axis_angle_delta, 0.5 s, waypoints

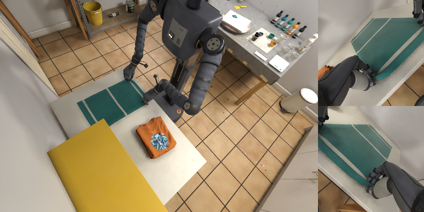R 339 -186 16, 6 1 -100, 98 18 6, 9, tips 15 34 124, 21 58 125, 4 58 125, -12 53 122, -28 55 110. L 346 58 17, 6 -2 -100, -97 23 -6, 4, tips 15 -35 126, 21 -53 126, 4 -56 125, -12 -55 122, -28 -57 109. Base. Camera 731 473 1040, -37 -27 -89, -77 62 13

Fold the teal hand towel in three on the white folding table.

right position: 0.2 0.0 -0.1; rotation: -0.12 0.92 0.38 0.1; gripper: 0.0; thumb: 0.0 0.8 0.1; index: 0.0 -0.8 0.0; middle: 0.0 -0.7 0.1; ring: 0.0 -0.6 0.0; little: 0.0 -0.6 -0.1
left position: 0.2 0.0 -0.2; rotation: 0.38 0.93 -0.01 0.3; gripper: 0.0; thumb: 0.0 -1.2 -0.4; index: 0.0 0.7 -0.3; middle: 0.0 0.6 -0.1; ring: 0.0 0.8 0.0; little: 0.0 0.8 0.0
base: 0.0 0.0 0.0
